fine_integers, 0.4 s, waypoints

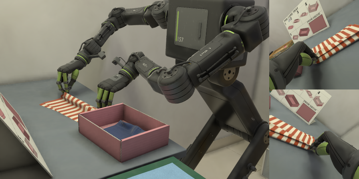R 461 -321 38, 27 16 -95, 94 16 30, 0, tips 13 44 124, 22 44 124, 5 51 125, -10 43 56, -22 42 51. L 408 -107 29, 31 -4 -95, -93 -22 -30, 0, tips 13 -42 124, 20 -47 125, 4 -51 125, -12 -47 122, -28 -49 109. Base. Camera 888 835 438, -53 -79 -31, -84 54 3
46098,-32057,3794,19117,23085,4620,0,1341,4377,12393,2246,4422,12357,512,5100,12496,-1003,4290,5604,-2183,4209,5100,40837,-10669,2878,-22966,18411,-4020,0,1334,-4189,12438,2042,-4739,12460,358,-5128,12495,-1212,-4708,12199,-2793,-4918,10934,0,0,0

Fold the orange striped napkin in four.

44154,-32533,1979,18801,22818,5112,0,1894,7076,11053,1879,3355,11813,496,3782,11770,-1013,4313,5578,-2145,4214,5113,39173,-11077,1875,-22712,18242,-4368,24,1854,-7083,11045,1945,-3309,11824,481,-4446,12166,-1212,-4730,12197,-2794,-4991,10933,-11,0,0
